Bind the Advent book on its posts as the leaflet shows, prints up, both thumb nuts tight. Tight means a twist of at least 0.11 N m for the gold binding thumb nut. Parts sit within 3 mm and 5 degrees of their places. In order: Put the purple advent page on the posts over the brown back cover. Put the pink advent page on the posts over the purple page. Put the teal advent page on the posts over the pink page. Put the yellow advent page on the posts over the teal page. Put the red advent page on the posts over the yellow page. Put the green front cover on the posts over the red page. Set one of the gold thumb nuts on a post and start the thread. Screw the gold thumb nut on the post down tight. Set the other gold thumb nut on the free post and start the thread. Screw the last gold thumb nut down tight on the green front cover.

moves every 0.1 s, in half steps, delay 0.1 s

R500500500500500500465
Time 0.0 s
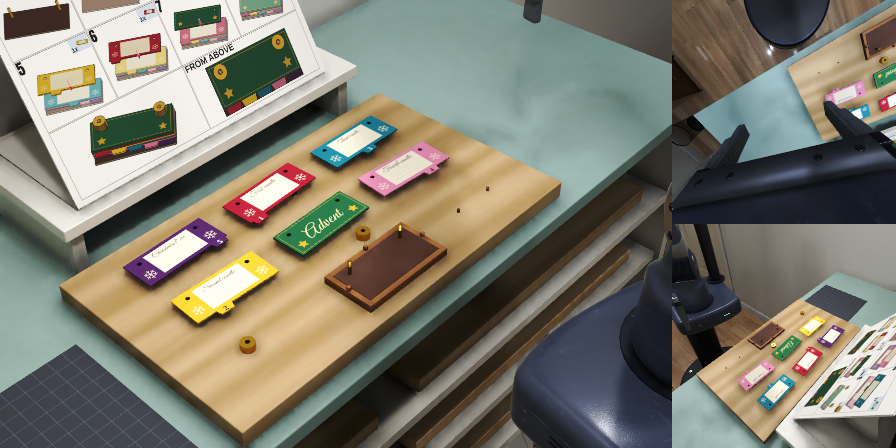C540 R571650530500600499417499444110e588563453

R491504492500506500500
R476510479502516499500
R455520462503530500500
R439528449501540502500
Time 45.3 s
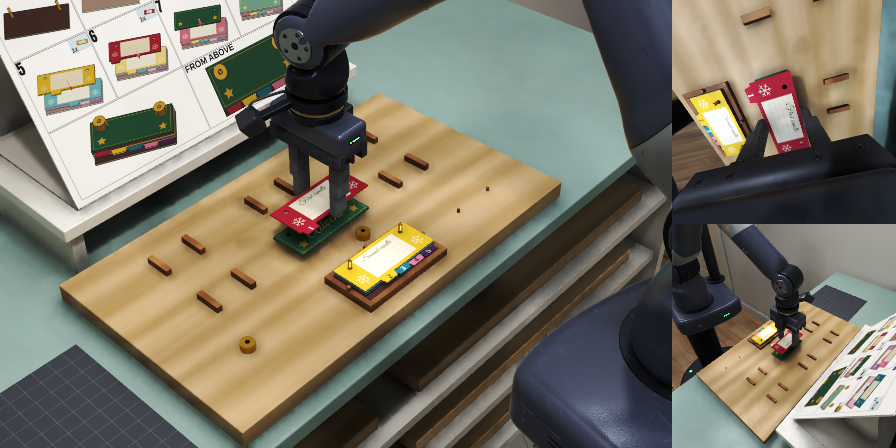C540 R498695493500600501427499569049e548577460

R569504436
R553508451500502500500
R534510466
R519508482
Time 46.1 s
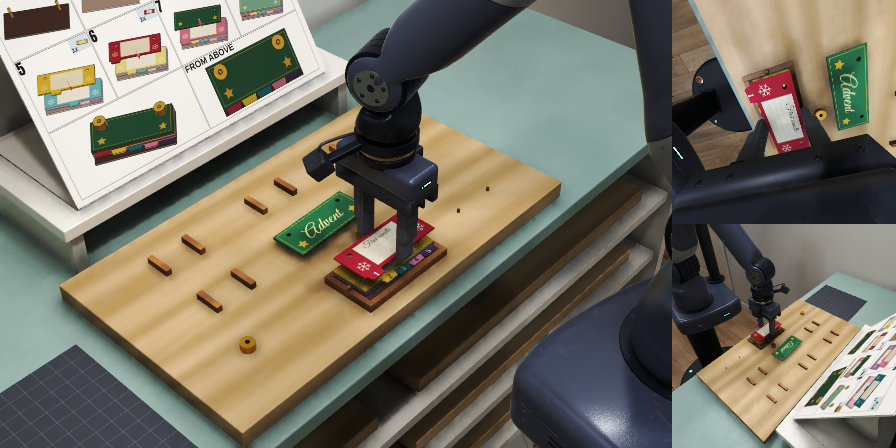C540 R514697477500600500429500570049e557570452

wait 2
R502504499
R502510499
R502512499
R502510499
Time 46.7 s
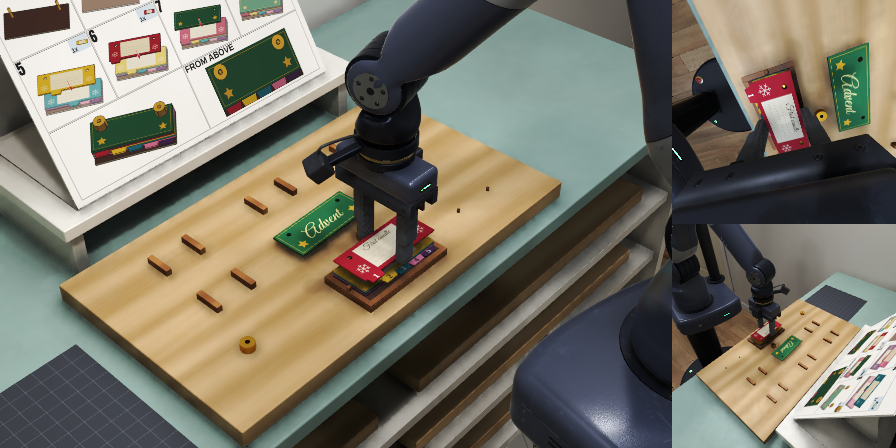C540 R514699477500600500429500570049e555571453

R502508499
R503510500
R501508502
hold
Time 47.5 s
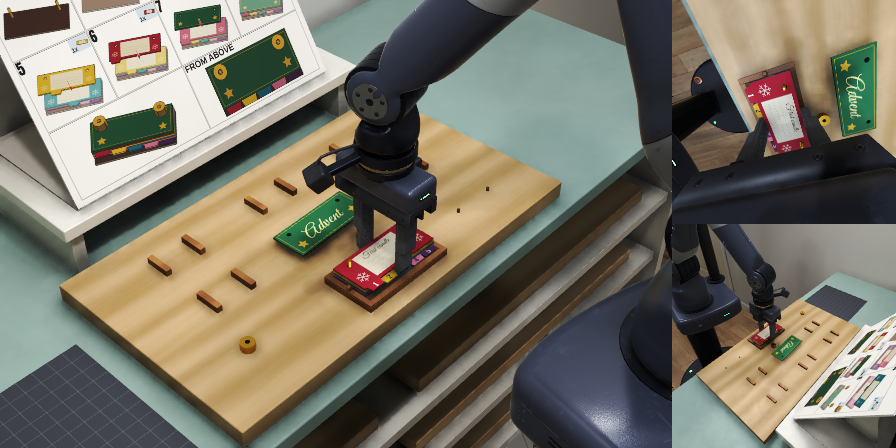C540 R514701477500600500429500570050e554572454

hold
hold
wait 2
R498478501500500500504
R490460510
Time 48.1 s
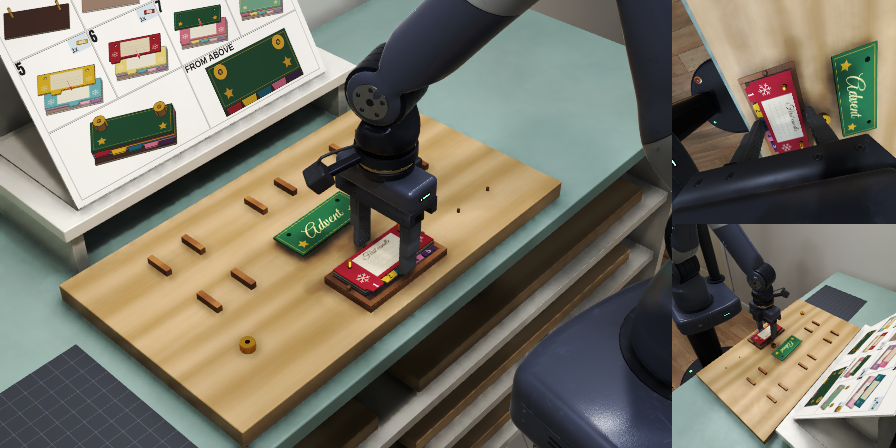C540 R514701477500600500429500570060e554572454

R468466533500498500500
R446484558500496500500
R435498566500496500500
R440504563500496500500
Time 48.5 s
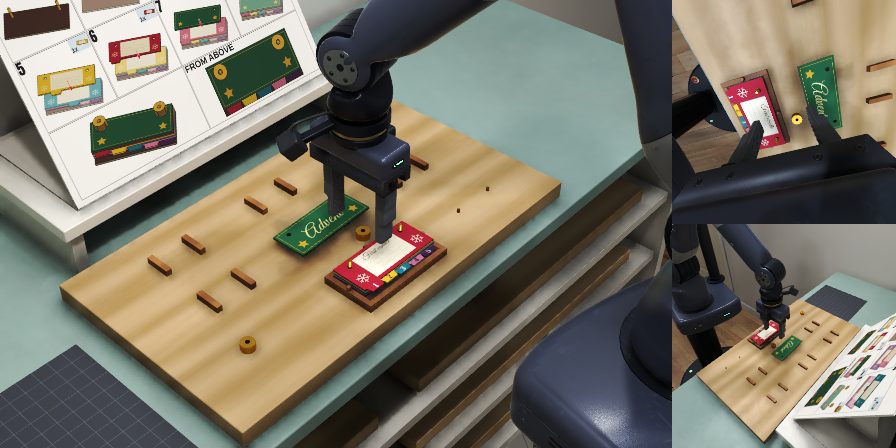C540 R504696487500600500427500569064e551574457

R453506550
R468508533
R486506514
R497502505
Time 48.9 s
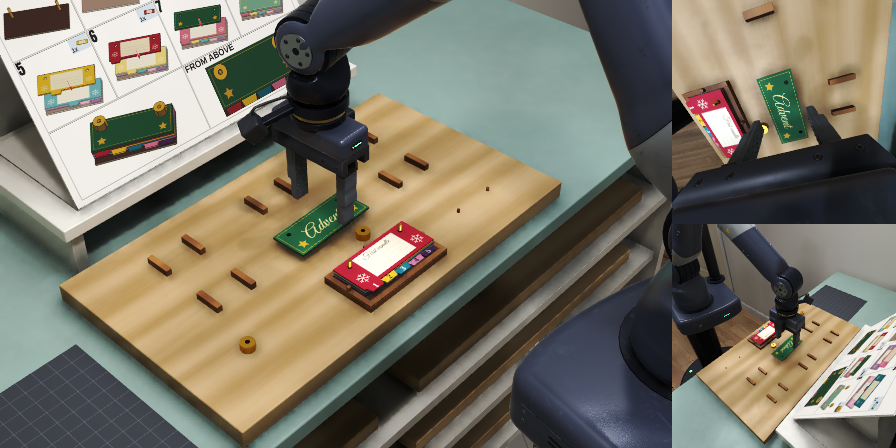C540 R496697495501600500427501568064e546579462

hold
hold
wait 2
R504512499
R504524499
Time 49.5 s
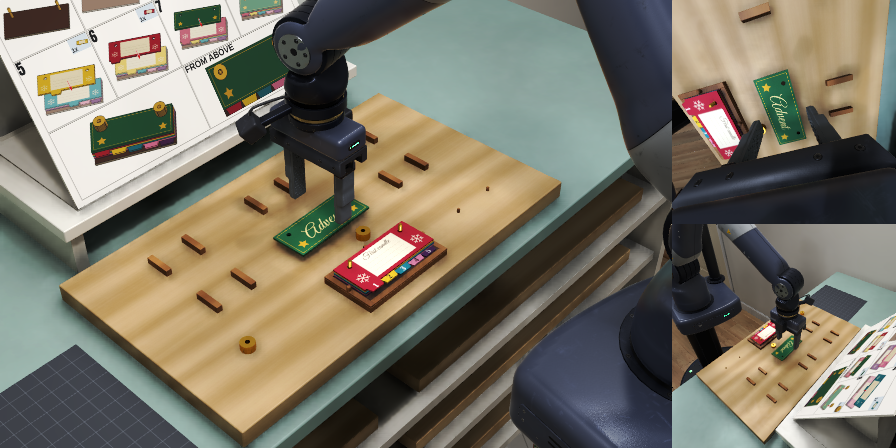C540 R496698495500600500426500568064e545580462

R504528499
R502524499
R502516499
R501508502
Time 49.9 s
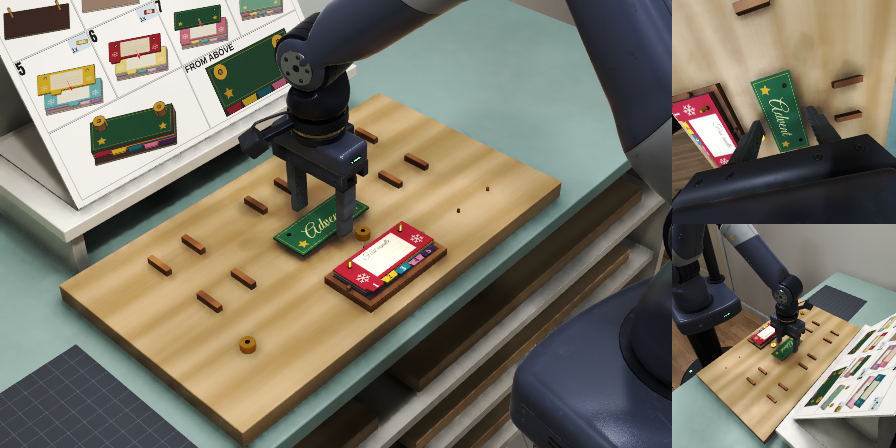C540 R496703495501600500427500568064e543582464

R503502500
hold
hold
R502498499500500500480
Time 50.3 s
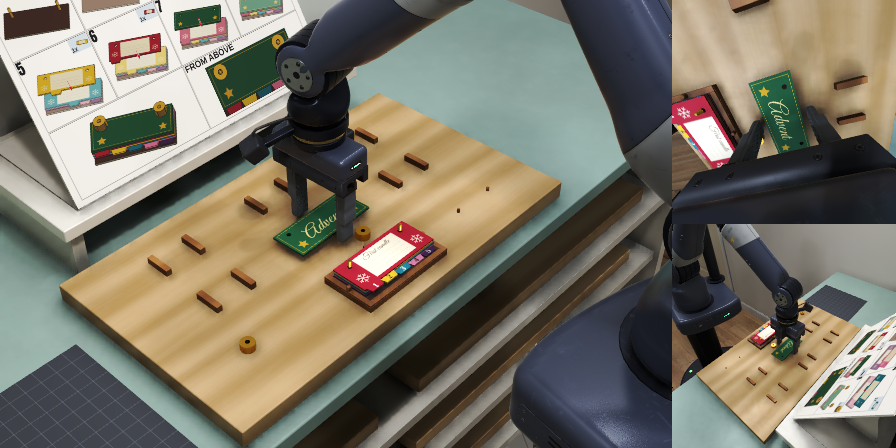C540 R496704495500600500427500568064e543582464

hold
hold
hold
hold
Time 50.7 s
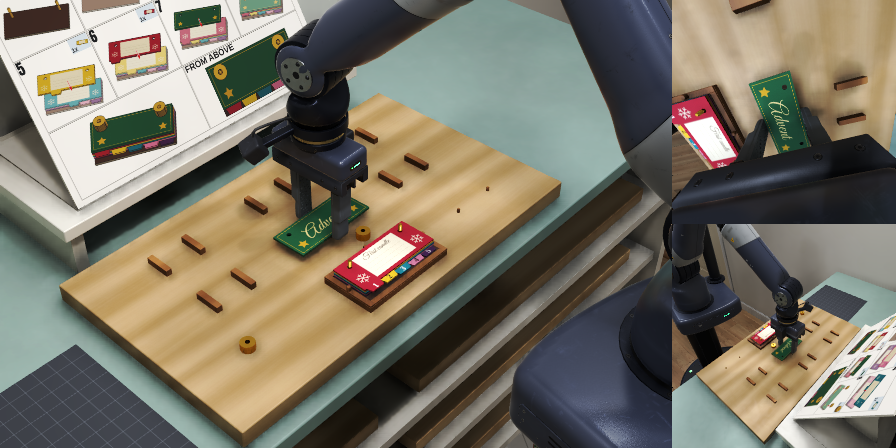C540 R496704495501600500427500568049e543582464

hold
R503498500501500502493
hold
hold
hold
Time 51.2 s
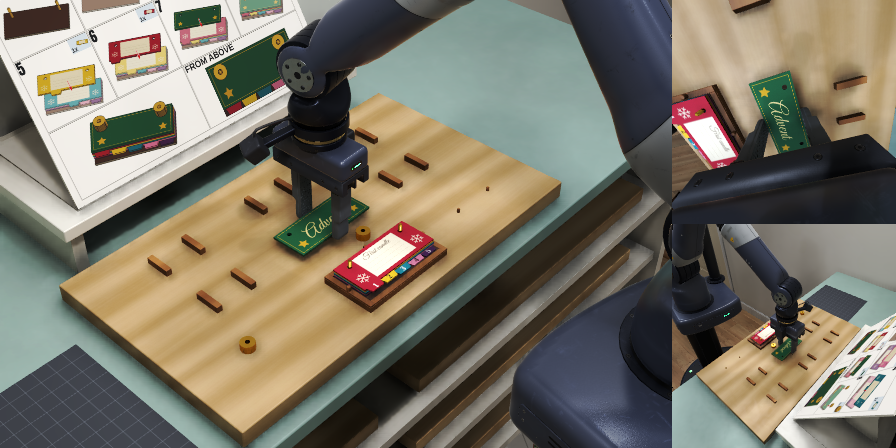C540 R496704495500600500427500568049e543582464

R502500499500500500504
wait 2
R506476498
R511456491
R534454468500502500500
R555468447500504500500
R566482435500504500500
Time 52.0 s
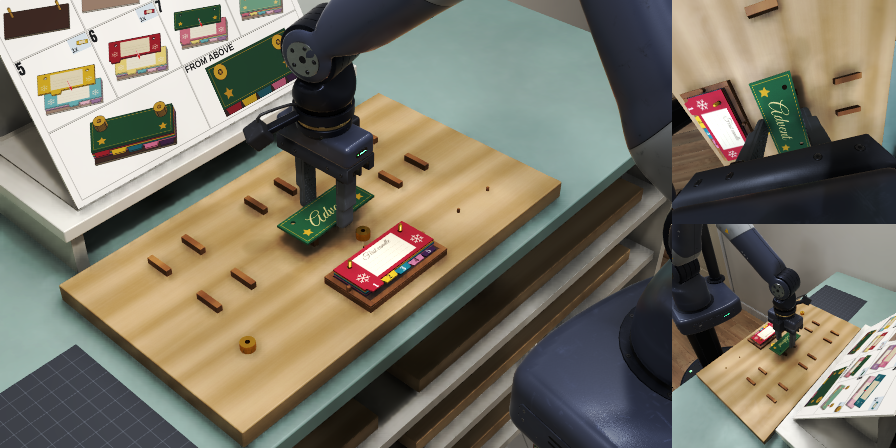C540 R501697490500600501427500569049e550575458

R566498435497504500500
R553508448
R537510466
R519506482500500500500
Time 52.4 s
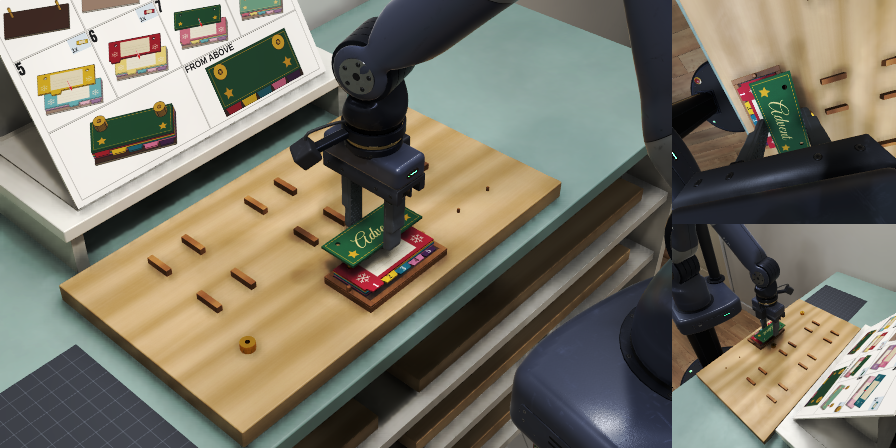C540 R512696479500600500429500570049e556571453

R508502494
hold
hold
hold
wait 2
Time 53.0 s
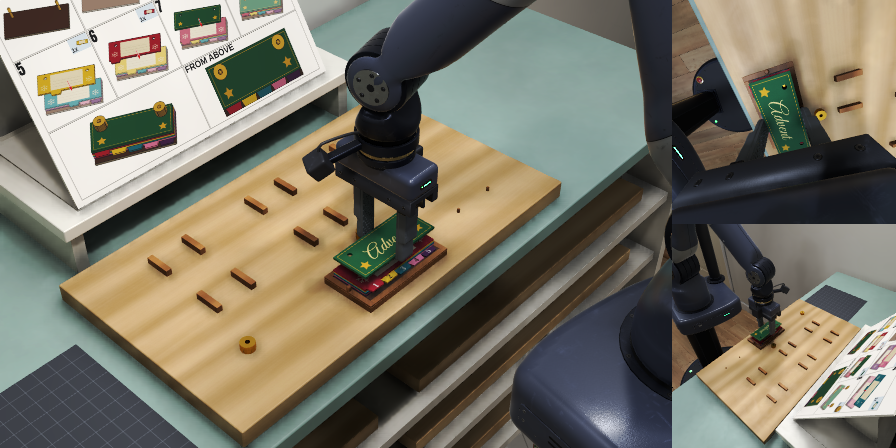C540 R514697477500600500429500570049e557570452

R502504499
R502510499
R500512500
R501508502
R503506500
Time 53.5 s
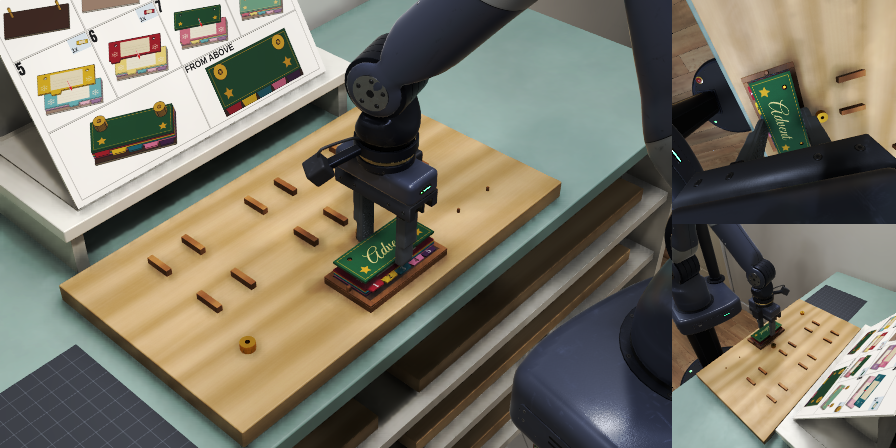C540 R514699477500600500429500570049e555571453

R503508500
hold
R502502499
hold
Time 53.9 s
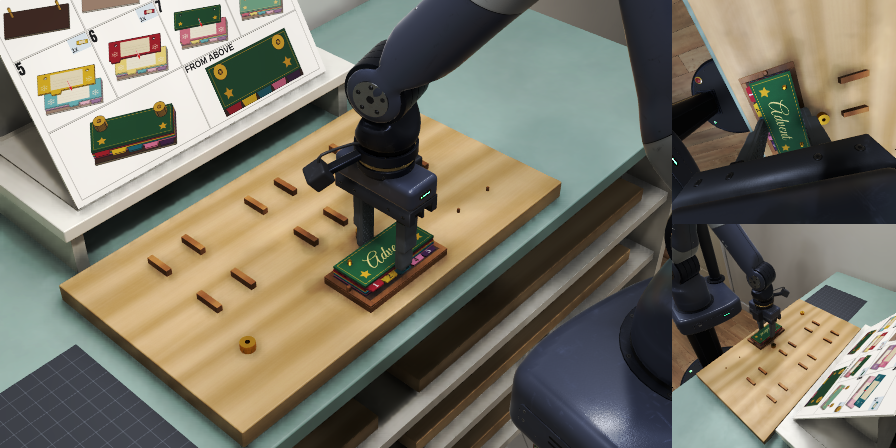C540 R514701477500600500429500570049e554572453

hold
hold
R501500502500500500511
hold
hold
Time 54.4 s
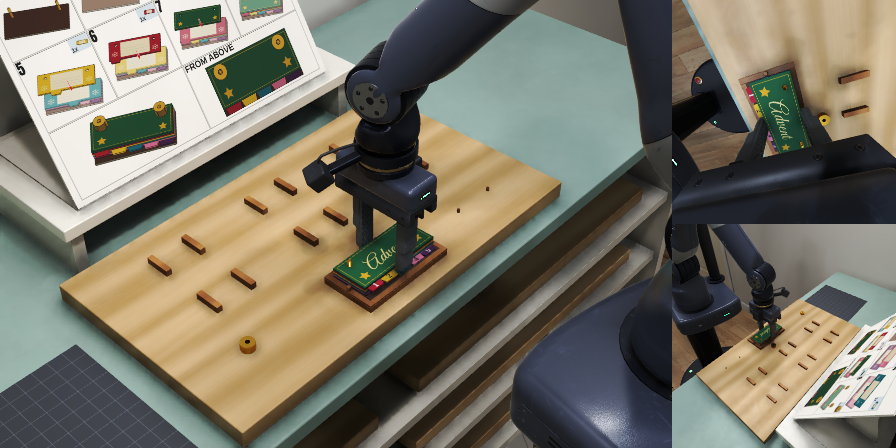C540 R514701477500600500429500570055e554572453

hold
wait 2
R502482499500486500474
R496466495500468500500
R482466484500438500500
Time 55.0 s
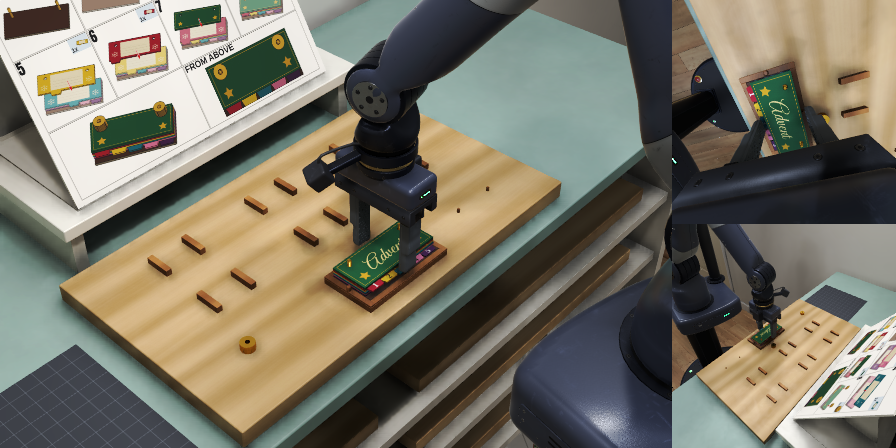C540 R514700477500600500426500567056e555571453

R467478470500410500500
R452490459500394500500
R446498454502392499500
R443500453502392499500
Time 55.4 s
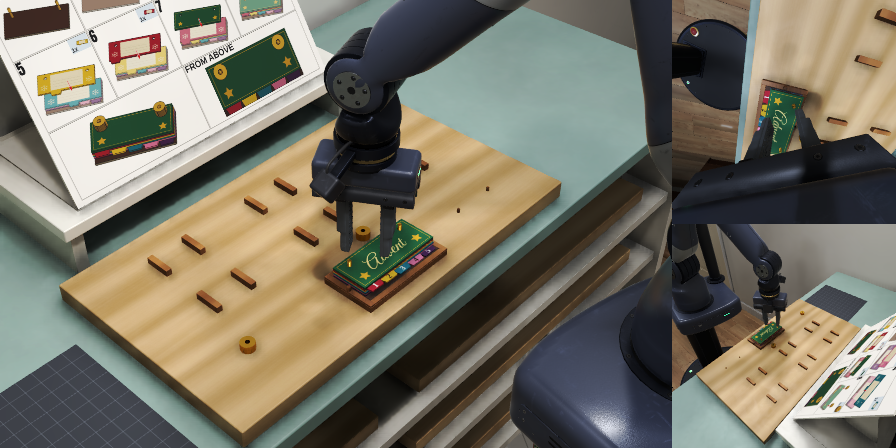C540 R506695470500600500400500503034e553571447

R443498453500392500500
R443498453499390498500
R443500453500392500500
R443500453500392500500
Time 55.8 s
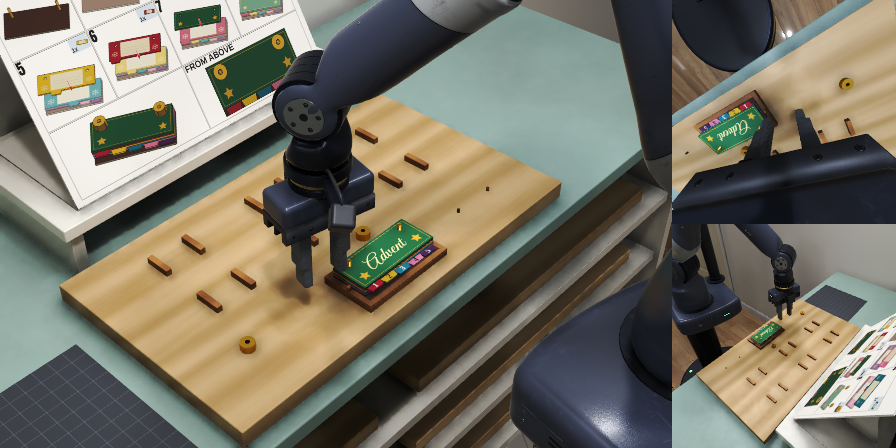C540 R495695461501600501422501437034e548573444

R446500454500392500500
R448502457500394500500
R451504460500402500500
R462508468500422500500
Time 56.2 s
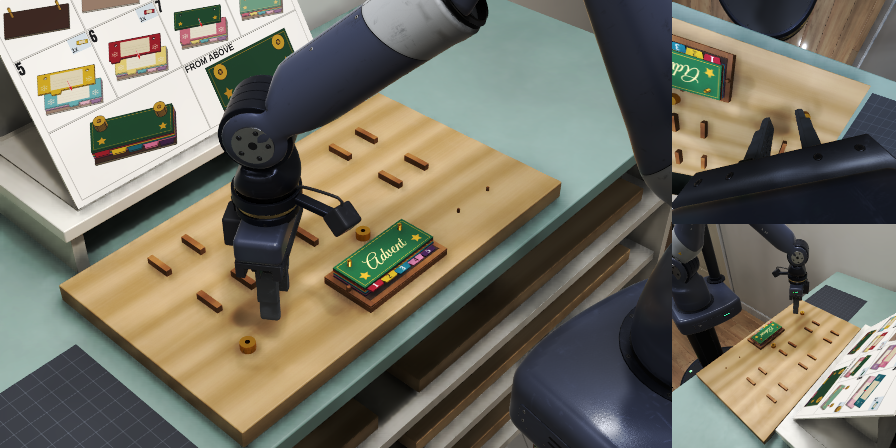C540 R481695450500600501501501400034e539578439

R476508479500448500500
R489504489498472501500
R498500497
hold
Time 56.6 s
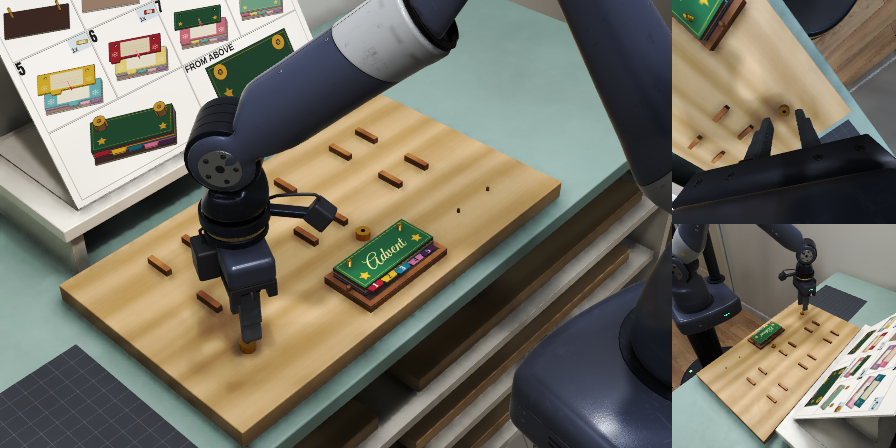C540 R476697445500600500534500406034e537579438

R503498500500500500500
hold
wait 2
R503516500500500500496
R502532499
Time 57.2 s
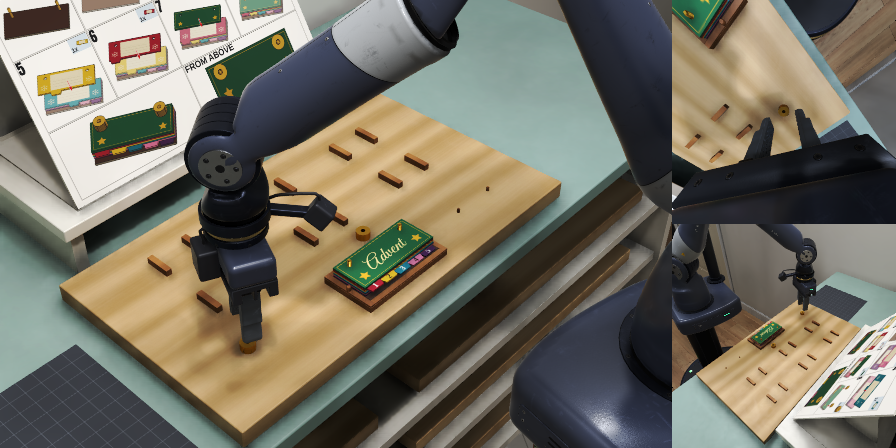C540 R476697445500600500534500406034e537579438

R502536499
R503532500
R503520500
R503510500
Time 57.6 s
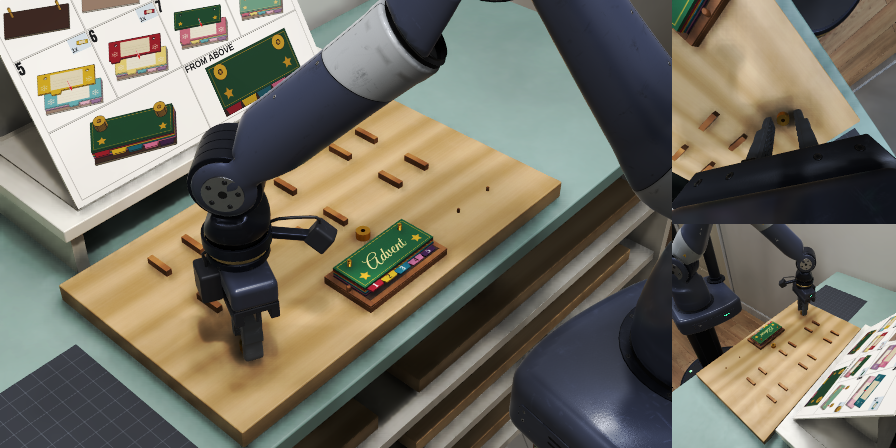C540 R476705445500600500534500406030e532583438

hold
hold
R503498500500500500484
hold
